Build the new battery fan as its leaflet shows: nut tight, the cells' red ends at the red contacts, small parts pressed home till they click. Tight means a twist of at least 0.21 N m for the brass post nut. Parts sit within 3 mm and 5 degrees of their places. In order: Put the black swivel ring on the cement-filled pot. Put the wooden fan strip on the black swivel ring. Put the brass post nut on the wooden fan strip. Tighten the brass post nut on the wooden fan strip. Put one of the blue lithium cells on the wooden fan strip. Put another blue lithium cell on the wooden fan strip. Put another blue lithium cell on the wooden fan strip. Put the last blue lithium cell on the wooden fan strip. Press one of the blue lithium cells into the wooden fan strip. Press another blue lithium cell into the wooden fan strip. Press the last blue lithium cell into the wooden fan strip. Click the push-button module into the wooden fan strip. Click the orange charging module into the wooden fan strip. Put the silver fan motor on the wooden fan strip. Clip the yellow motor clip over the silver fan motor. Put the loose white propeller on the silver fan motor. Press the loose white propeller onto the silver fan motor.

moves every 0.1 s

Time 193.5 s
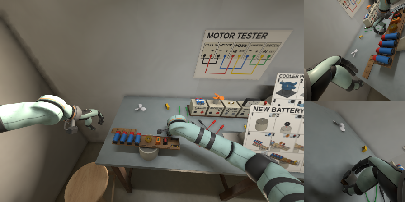C540 R526639347500600500507500600044t513511605i518567605m503567605e587598282 L437603331500600500451500413022t513478604i517444606m504444605e372541262

Rt500513500i500489500m500489500
Rt500513500i500488500m500488500
R501499498t500512500i500488500m500488500
Rt500504499i500497499m500499499
R501499499t500511496i499494497m501498498
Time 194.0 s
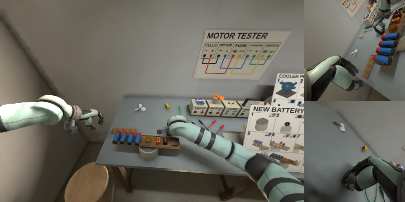C540 R526639347500600500507500600023t513521605i518557606m503557606e587598282 L437603331500600500451500413022t513478604i517444606m504444605e372541262

Rt501518493i499490496m501496497
Rt501518494
R501496499t502518495i500488497m500493498
R501493499
R500487499
